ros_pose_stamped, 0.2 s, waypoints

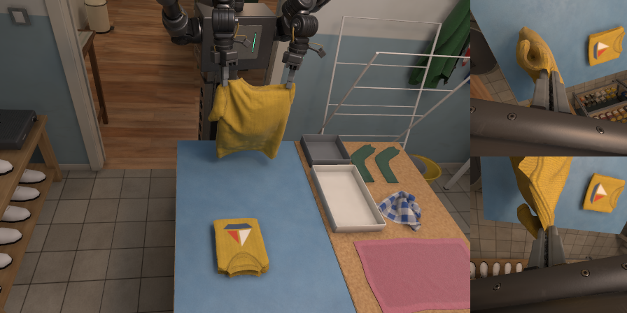R 555 -198 1276, 21 3 -98, 94 25 21, 2. L 598 44 1276, 18 -10 -98, 80 -57 21, 2. Base. Camera 1533 -526 1889, -67 29 -68, 29 95 11
right_pose: {position: {x: 0.5546, y: -0.1980, z: 1.2764}, orientation: {x: 0.606, y: 0.788, z: 0.078, w: 0.074}}
right_gripper: {position: 0.0024}
left_pose: {position: {x: 0.5985, y: 0.0436, z: 1.2760}, orientation: {x: 0.884, y: 0.456, z: 0.059, w: 0.087}}
left_gripper: {position: 0.0024}
base: {forward: 0.0000, left: 0.0000, turn_left: 0.000}

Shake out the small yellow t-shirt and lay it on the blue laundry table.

right_pose: {position: {x: 0.5179, y: -0.1852, z: 1.2732}, orientation: {x: 0.606, y: 0.787, z: 0.081, w: 0.084}}
right_gripper: {position: 0.0030}
left_pose: {position: {x: 0.5618, y: 0.0558, z: 1.2731}, orientation: {x: 0.884, y: 0.453, z: 0.066, w: 0.096}}
left_gripper: {position: 0.0010}
